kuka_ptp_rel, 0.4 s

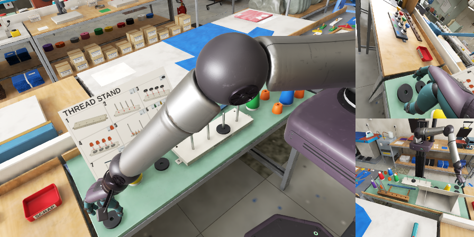R joints -80 79 -21 64 38 5 -6, 331 621 59, 0 0 -100, 63 78 0, 71, tips 15 4 124, 24 90 126, 7 90 125, -10 40 66, -22 39 59. Torso joints 846. Base. Camera -110 528 690, 71 -29 -64, -46 -88 -11

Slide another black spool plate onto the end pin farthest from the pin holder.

PTP_REL {A1 1.06, A2 3.74, A3 1.16, A4 -2.99, A5 -0.32, A6 -1.21, A7 -0.23}
